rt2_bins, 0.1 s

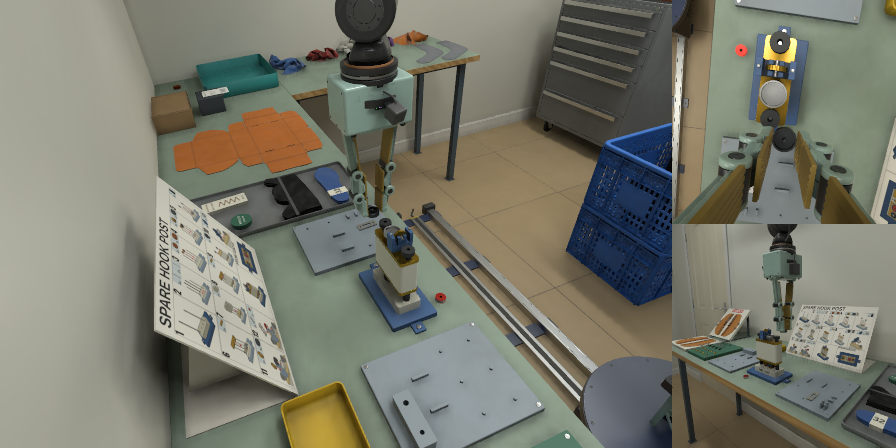R 741 -407 203, 1 -1 -100, 100 0 1, 27. Base. Camera 998 182 647, -23 -76 -61, -93 35 -8

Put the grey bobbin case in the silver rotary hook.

0 124 137 127 128 128 128 224 128 128 128
